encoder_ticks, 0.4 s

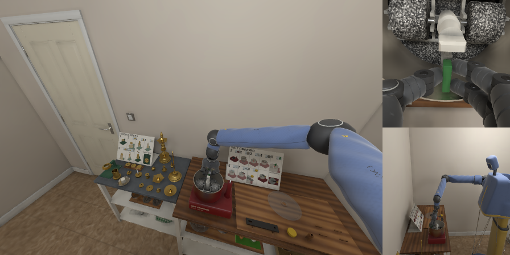R joints 91 9 -111 92 -64 -12 77, 786 124 1016, 22 6 -97, -9 100 4, 7, tips 0 -15 176, 15 14 178, -15 15 178. Torso joints 918. Base. Camera 145 28 1759, 82 30 -50, 34 -94 0
3084,2149,787,3090,1314,1912,2925,7,0,-15,176,15,14,178,-15,15,178,918,0,0,2048

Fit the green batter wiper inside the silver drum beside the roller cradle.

3080,2148,785,3086,1319,1911,2918,0,0,-1,171,15,3,173,-15,5,173,918,0,0,2048
